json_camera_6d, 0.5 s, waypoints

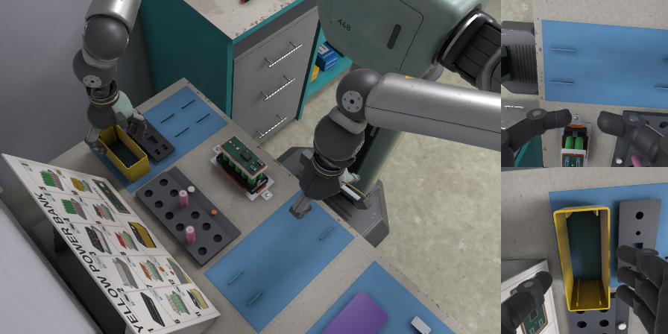R -300 -64 1042, -6 51 86, 72 -57 40, 65, tips 0 -42 145, 23 40 147, 0 40 146, -23 40 146. L 125 72 916, -6 51 86, -72 57 -39, 22, tips 0 21 129, 23 -103 129, 0 -19 131, -23 -103 129. Base. Camera 968, 6 -52 -85
{"right": {"position": [-0.300, -0.064, 1.042], "rotation": [-0.693, -0.640, 0.332, 0.718, -0.573, 0.396], "gripper": 0.065, "thumb": [0.000, -0.042, 0.145], "index": [0.023, 0.040, 0.147], "middle": [0.000, 0.040, 0.146], "ring": [-0.023, 0.040, 0.146]}, "left": {"position": [0.125, 0.072, 0.916], "rotation": [0.687, 0.642, -0.340, -0.724, 0.569, -0.389], "gripper": 0.022, "thumb": [0.000, 0.021, 0.129], "index": [0.023, -0.103, 0.129], "middle": [0.000, -0.019, 0.131], "ring": [-0.023, -0.103, 0.129]}, "base": [0.000, 0.000, 0.000]}

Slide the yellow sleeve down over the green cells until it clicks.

{"right": {"position": [-0.301, -0.046, 1.072], "rotation": [-0.690, -0.639, 0.338, 0.721, -0.571, 0.392], "gripper": 0.066, "thumb": [0.000, -0.043, 0.145], "index": [0.023, 0.040, 0.147], "middle": [0.000, 0.041, 0.146], "ring": [-0.023, 0.041, 0.146]}, "left": {"position": [0.124, 0.072, 0.916], "rotation": [0.687, 0.642, -0.340, -0.724, 0.569, -0.389], "gripper": 0.022, "thumb": [0.000, 0.022, 0.128], "index": [0.023, -0.103, 0.129], "middle": [0.000, -0.019, 0.130], "ring": [-0.023, -0.103, 0.129]}, "base": [0.000, 0.000, 0.000]}
